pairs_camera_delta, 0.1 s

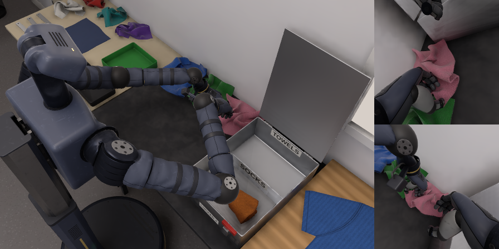R 117 -26 1419, 2 61 79, 65 -61 46, 44, tips 15 17 124, 21 76 125, 4 77 126, -12 78 122, -27 80 109. L 113 -54 1611, -7 60 80, -98 -21 7, 29, tips 15 -25 124, 21 -69 125, 4 -68 125, -12 -67 122, -27 -73 110. Base. Camera 2062, -1 -61 -79

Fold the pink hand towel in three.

R: position x=+0 y=+0 z=+0 grip=+1 thumb thumb_x=+0 thumb_y=+0 thumb_z=+0 index index_x=+0 index_y=+0 index_z=+0 middle middle_x=+0 middle_y=+0 middle_z=+0 ring ring_x=+0 ring_y=+0 ring_z=+0 little little_x=+0 little_y=+0 little_z=+0 | L: position x=-5 y=+1 z=+4 rotation rx=+0.2 ry=-1.1 rz=+0.9 grip=-7 thumb thumb_x=+0 thumb_y=-4 thumb_z=+0 index index_x=+0 index_y=+3 index_z=+1 middle middle_x=+0 middle_y=+4 middle_z=+1 ring ring_x=+0 ring_y=+5 ring_z=+0 little little_x=+0 little_y=+4 little_z=+0
